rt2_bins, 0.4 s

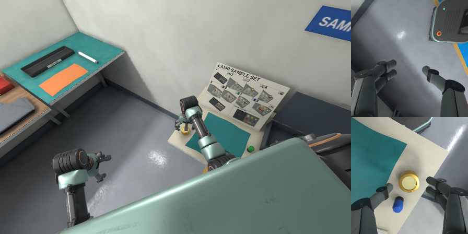R 473 -220 60, 0 0 -100, 40 92 0, 69, tips 0 -44 145, 12 43 146, -12 43 146. L 381 248 126, 15 0 -99, -99 0 -15, 53, tips 0 36 146, 12 -35 146, -12 -35 146. Base. Head -20 57. Camera 118 -24 808, 51 -19 -84, -34 -94 0

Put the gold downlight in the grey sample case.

0 128 126 112 127 127 128 114 128 128 128 128 128 128 128 128 128 128 128 128 128 128 128 146 128 128 128 128 128 128 128 128 128 128 128 128 128 128
